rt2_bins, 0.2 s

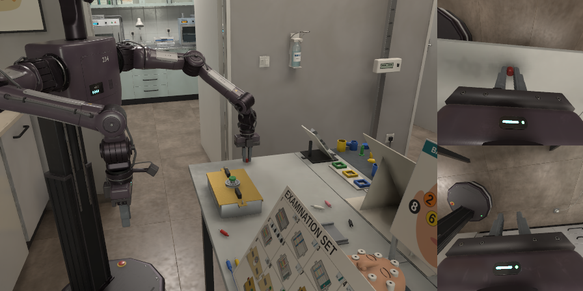R 455 -349 163, 0 0 -100, 54 -84 0, 28. L 547 437 19, -1 0 -100, 83 56 -1, 15. Base. Camera 1015 -1010 709, -36 85 -38, 93 38 -3

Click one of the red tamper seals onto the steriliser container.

0 128 128 128 128 128 128 191 128 128 156 128 128 128 255 128 128 128
